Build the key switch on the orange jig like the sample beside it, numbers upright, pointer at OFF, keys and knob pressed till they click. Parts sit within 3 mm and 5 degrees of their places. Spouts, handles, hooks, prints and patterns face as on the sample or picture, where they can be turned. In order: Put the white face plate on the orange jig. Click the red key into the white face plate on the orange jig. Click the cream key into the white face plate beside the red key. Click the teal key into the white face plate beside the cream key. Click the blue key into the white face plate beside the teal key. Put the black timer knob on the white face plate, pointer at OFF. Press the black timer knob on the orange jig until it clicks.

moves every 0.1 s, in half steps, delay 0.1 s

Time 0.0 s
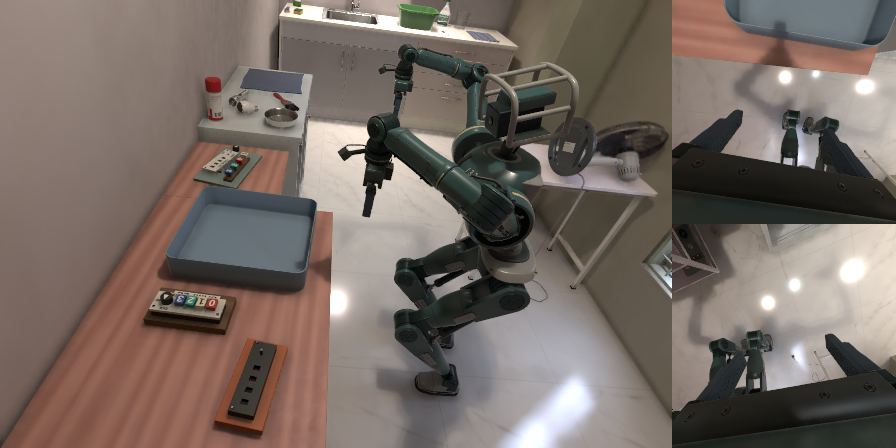C539 R579646629500600500514500599110e652608638 L540647464500600500515500599110e591607411

hold
B501500502
B503499508
B507499516
B511498525
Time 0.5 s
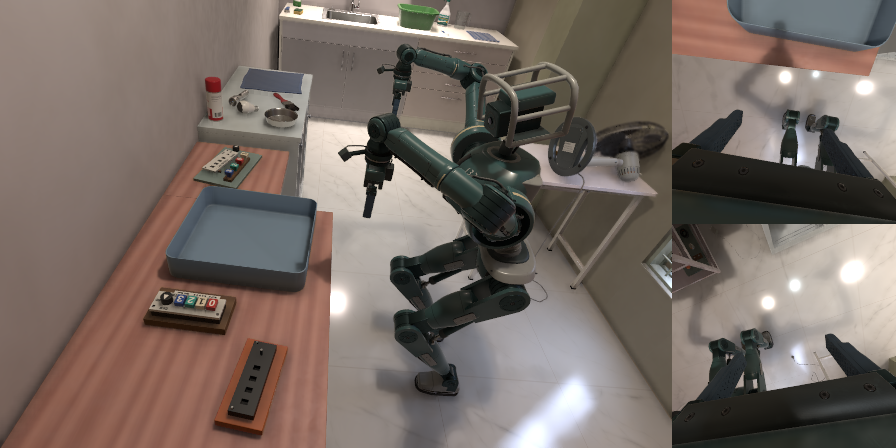C539 R575646628500600500512500599110e648608638 L540647462500600500512500599110e593607410

B515498533
B518497540
B520497547
B523496554
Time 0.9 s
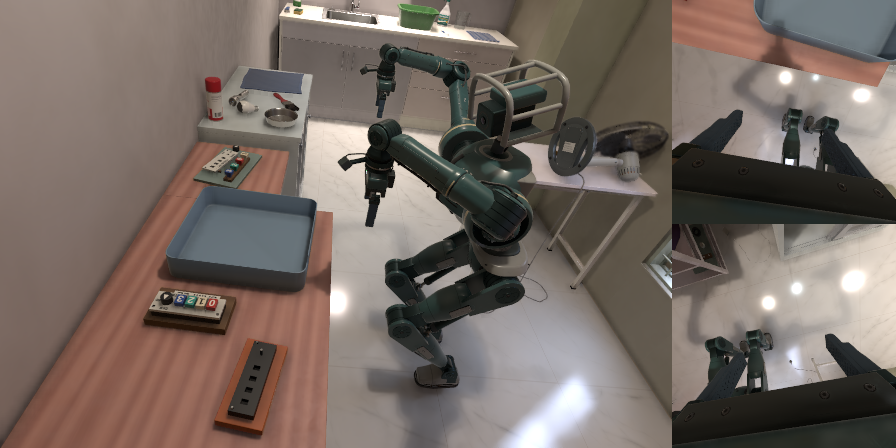C539 R555646620500600500500500600110e626608639 L540647451500600500500500600110e598607406

B526496560
B528496564
B530497569
B532496573
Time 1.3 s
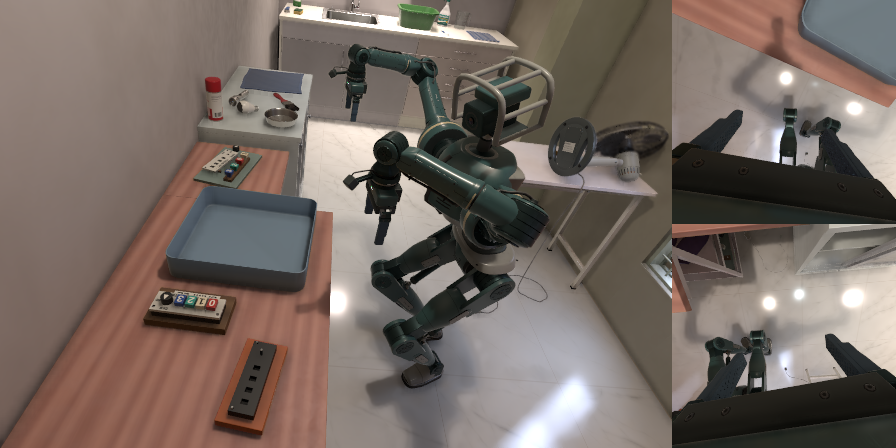C539 R524646602500600500480500598110e590608634 L542647433500600500481500598110e609607400

B534496577
B535496579
B535496581
B535496582
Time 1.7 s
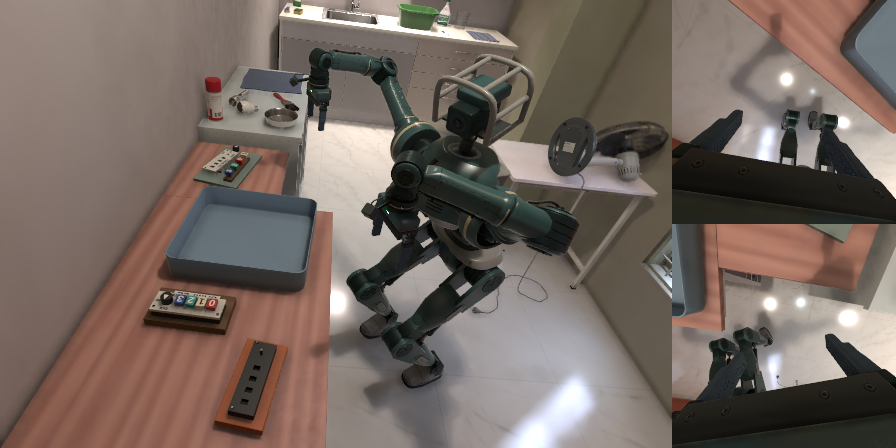C539 R492646571500600500457500590110e548608618 L550647412500600500458500591110e623607396

B536496582
B536496581
B534496579
B533496576
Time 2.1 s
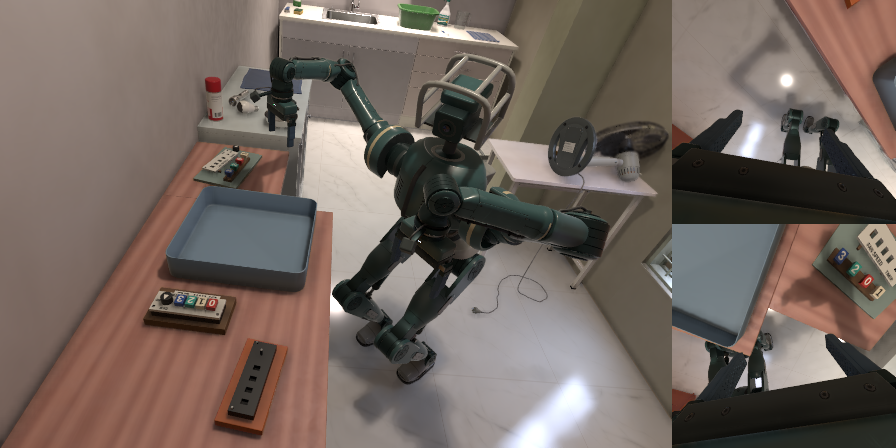C539 R468646533500600500436500577110e511607593 L564648393500600500437500577110e638607395

B532496573
B530496569
B528496565
B526496559
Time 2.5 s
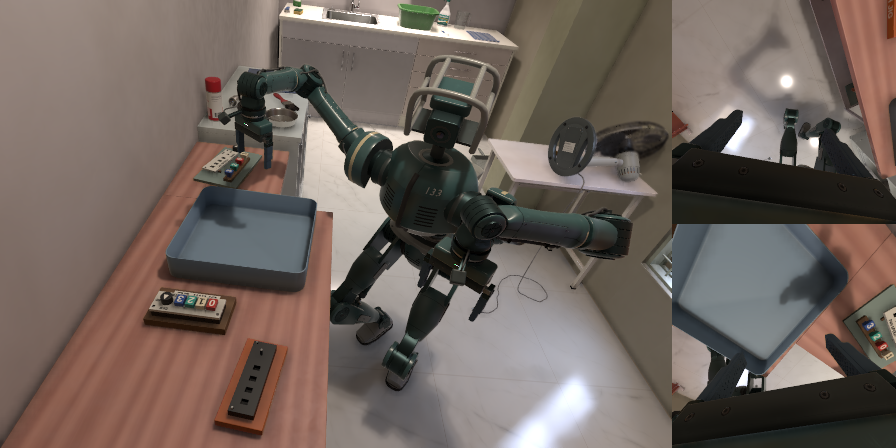C539 R455646496500600500421500562110e484607563 L579647380500600500422500562110e651607398

B523496553
B520497547
B517498539
B514498532
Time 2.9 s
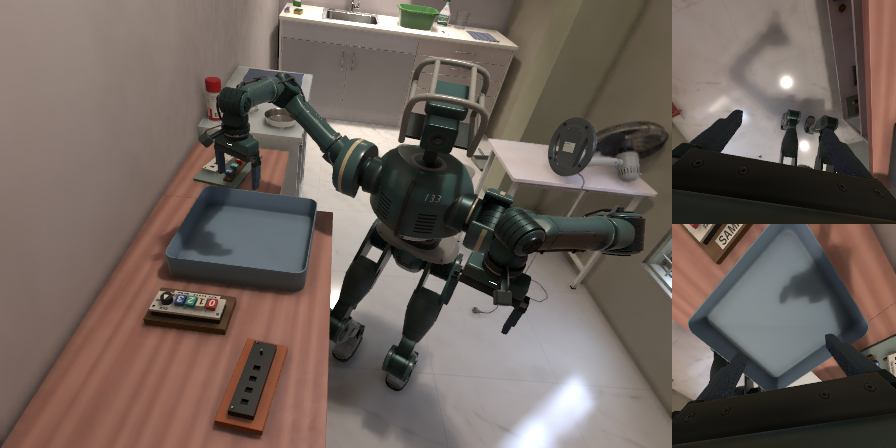C539 R451646470500600500413500550110e470607541 L590647373500600500413500550110e659607401

B511498524
B507498517
B503499508
hold
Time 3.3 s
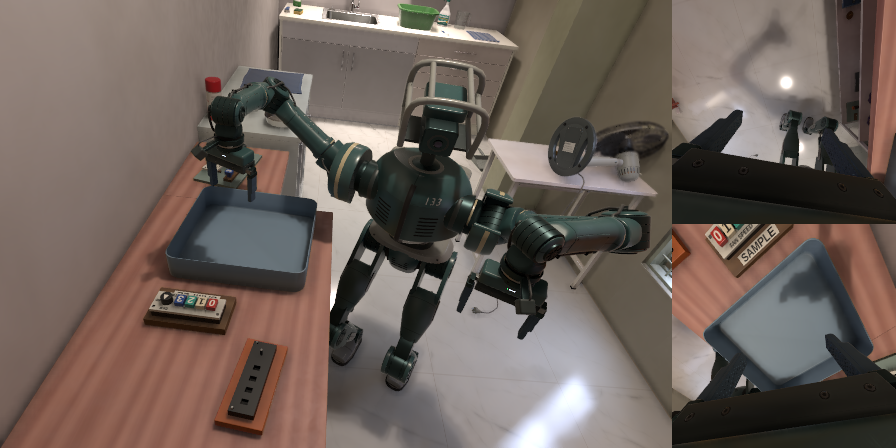C539 R451646460500600500411500545110e466608532 L595648371500600500411500545110e662607403

hold
hold
hold
R492510513500500500462
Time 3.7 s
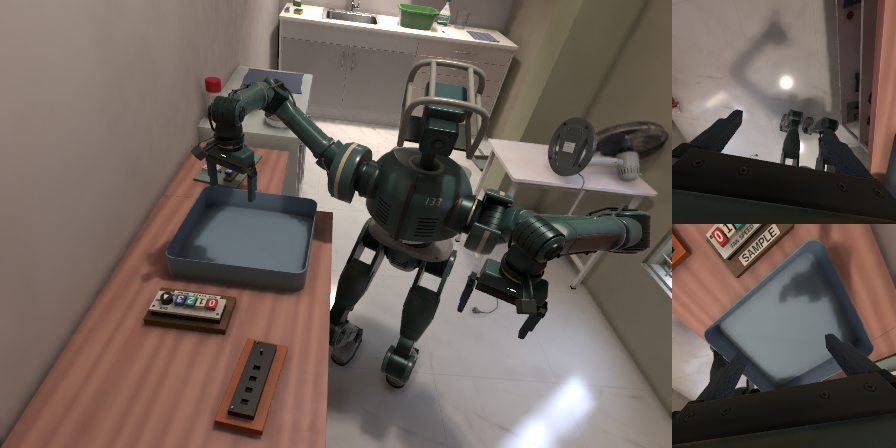C539 R451646460500600500411500545110e466608532 L595647371500600500411500545110e662607403

R481522533
R468538557
R458550572e492564559
R455554575500498500500e498564559
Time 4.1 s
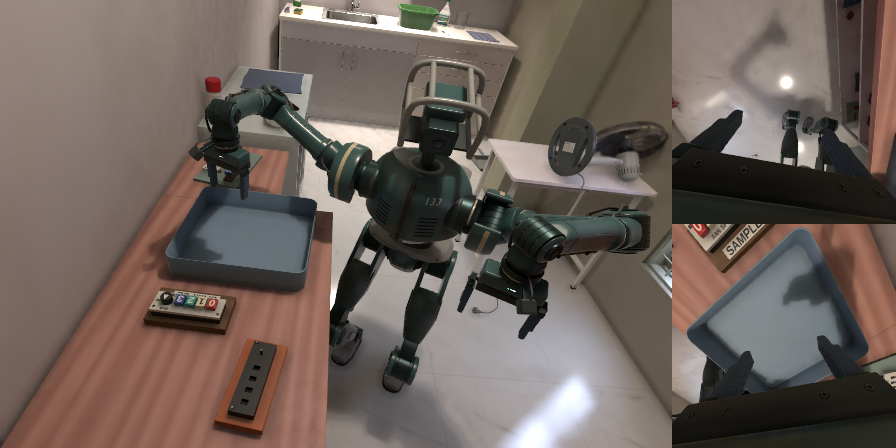C539 R444654471500600499411501545080e463619542 L595647371500600500411500545110e662607403

R455554575501496502500e509548556
R455556575503496501500e524524555
R454556580502496499500e542490552
R450556587502496499500e547480548
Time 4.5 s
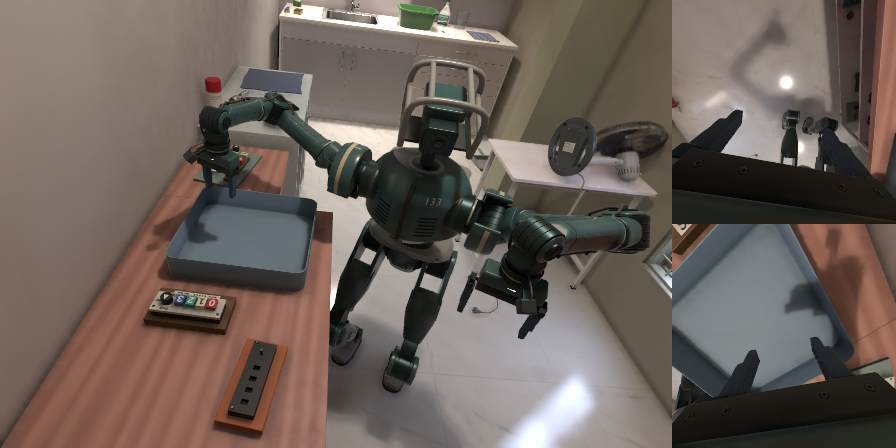C539 R433668490501600499409501542072e468624554 L595648371500600500411500545110e662607403

R451554597503496501500e544488545
R452550606e541494542
R456542613501498502500e538504540
R462536617500496500500e537508537
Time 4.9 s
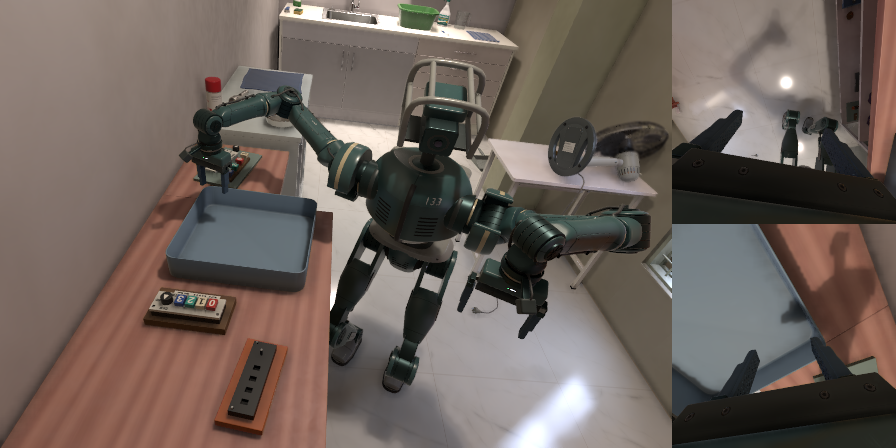C539 R424677511500600499408500540072e477623563 L595647371500600500411500545110e662607403

R467526622502496499500e538504532
R472516622503496501500
R477508625503496501500
R481502626502496499500
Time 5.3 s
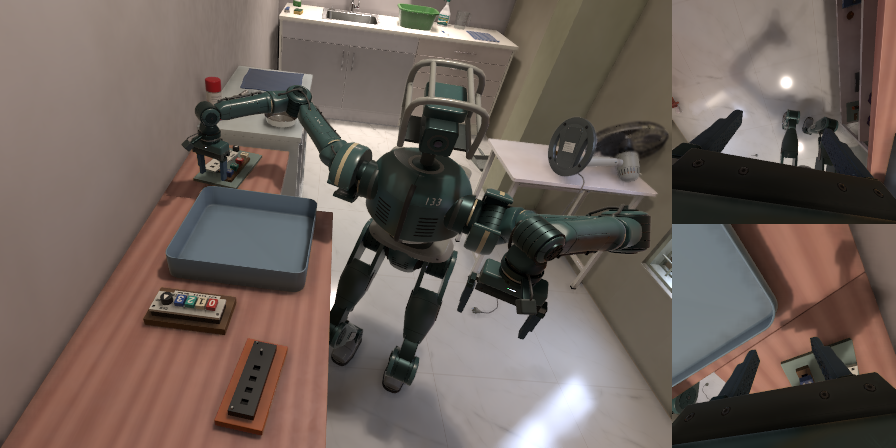C539 R417682538500600499407500537072e485624570 L595647371500600500411500545110e662607403

R481498626502496499500
R482498628502496499500
R483502625502496499500
R484504621501496502500
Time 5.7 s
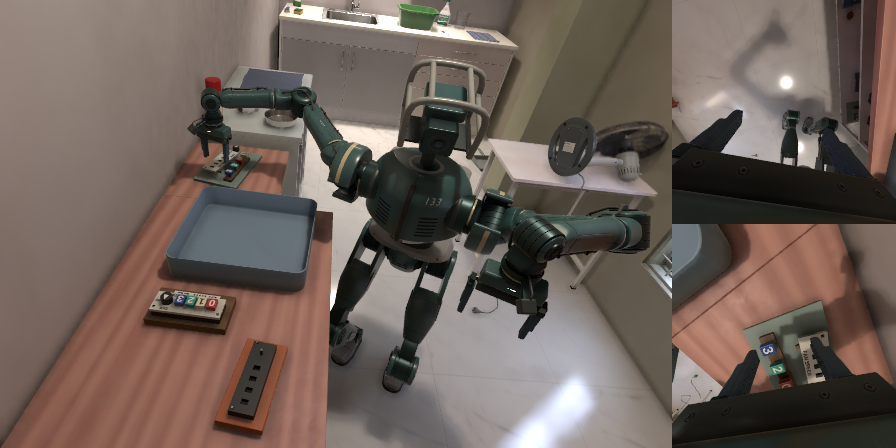C539 R413682566501600500406501534072e488627572 L595647371500600500411500545110e662607403

R486506607
R487510586
R489516558
R494518533502500499500
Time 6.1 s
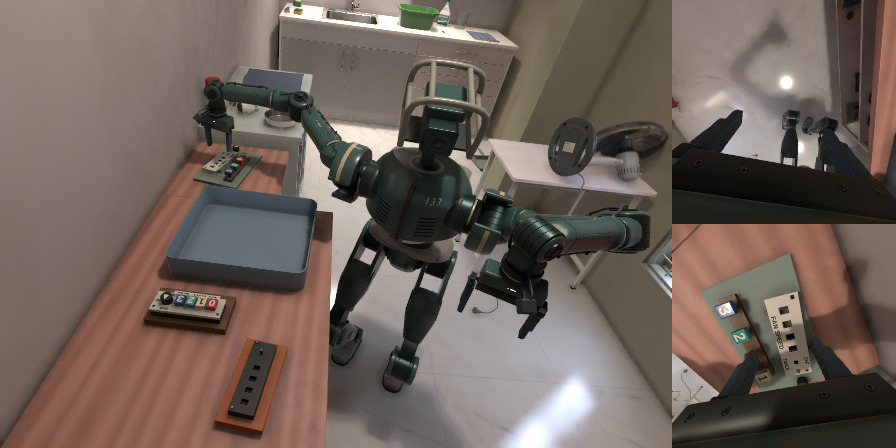C539 R411685585500600499406500533072e485631572 L595647371500600500411500545110e662607403

R497514516
R499510504
R499508498
R499504498
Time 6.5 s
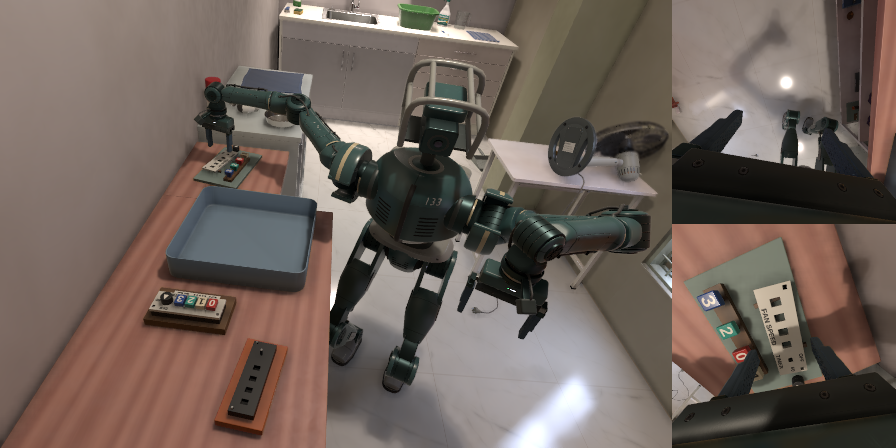C539 R411687587500600500406500533072e484633572 L595647371500600500411500545110e662607403

R499502498
hold
hold
R498514501
R499526503498500501500
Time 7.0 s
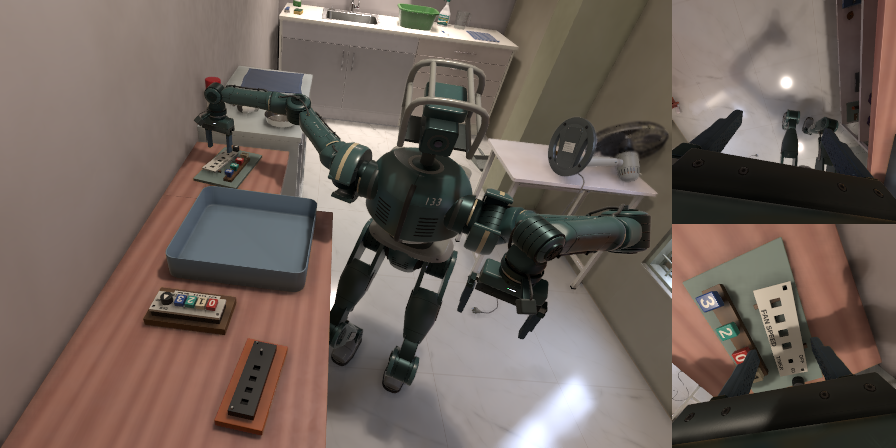C539 R411688587500600500406500533072e484633572 L595647371500600500411500545110e662607403

R499534503
R500534500
R500534500
R500532500
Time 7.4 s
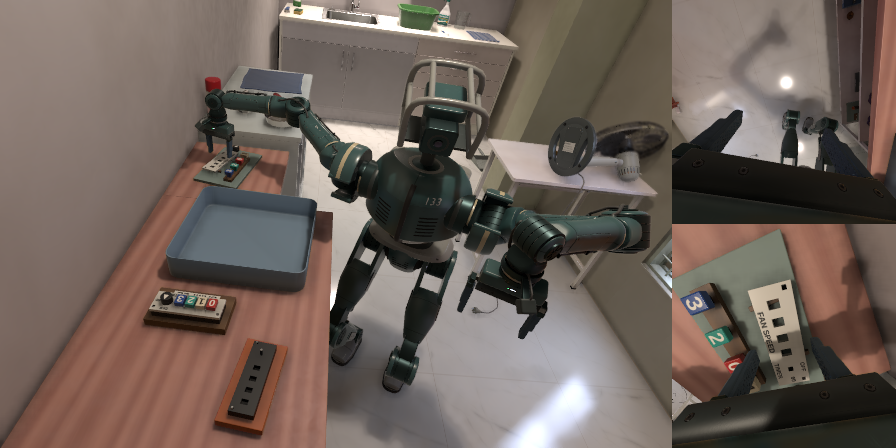C539 R410695587500600499406500533072e484636573 L595647371500600500411500545110e662607403

R500526500
R500520500
R501514502
R500508500
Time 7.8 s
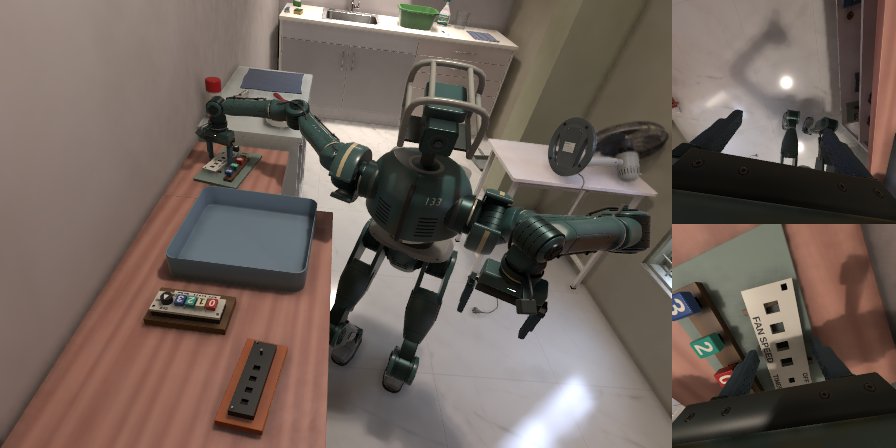C539 R410701587500600499406500533072e484638573 L595647371500600500411500545110e662607403

R500504500
hold
hold
R500500500500500500474
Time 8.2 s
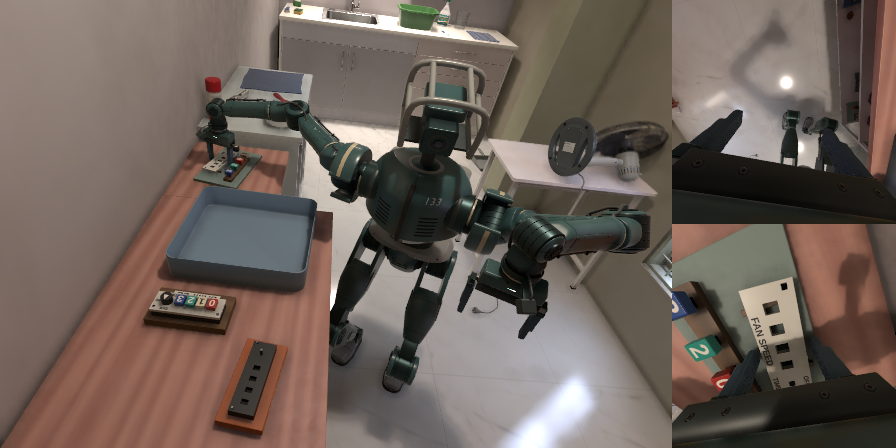C539 R410701587500600499406500533072e484639573 L595647371500600500411500545110e662607403

hold
hold
hold
hold
